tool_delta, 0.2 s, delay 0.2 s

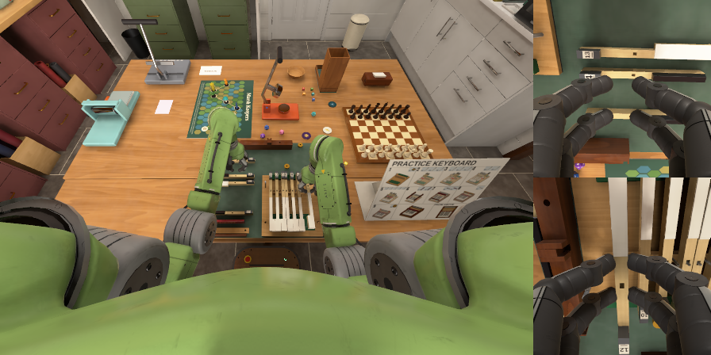R 171 668 295, 0 100 -1, -100 0 0, 7, tips 18 -12 146, 18 11 146, -18 11 146, -18 -12 146. L -128 641 379, 0 100 0, -100 0 0, 17, tips 18 16 147, 18 -17 147, -18 -16 147, -18 16 146. Base. Head 0 63. Camera 1569, 0 89 45, 100 0 0

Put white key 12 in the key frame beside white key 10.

R500500510500500500493t500515493i500478488m500478488r500523488 L500500499500500500501t500499500i500500500m500500500r500500500 B500500500 E500499
